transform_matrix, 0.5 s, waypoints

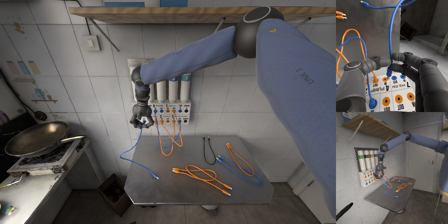R 757 260 279, 10 16 -98, -3 99 16, 0, tips 0 -14 159, 15 8 160, -15 9 160. Base. Head 7 31. Camera 147 10 772, 85 11 -52, 13 -99 0
matrix: -0.994 -0.035 0.104 0.757 -0.018 0.987 0.159 0.260 -0.108 0.156 -0.982 0.279; gripper: 0.000; thumb: 0.000 -0.014 0.159; index: 0.015 0.008 0.160; middle: -0.015 0.009 0.160
base: 0.000 0.000 0.000
head: 0.130 0.537

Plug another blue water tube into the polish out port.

matrix: -0.990 -0.110 0.087 0.826 -0.094 0.982 0.165 0.285 -0.103 0.155 -0.983 0.217; thumb: 0.000 -0.009 0.157; index: 0.015 0.005 0.159; middle: -0.015 0.007 0.159
head: 0.129 0.538
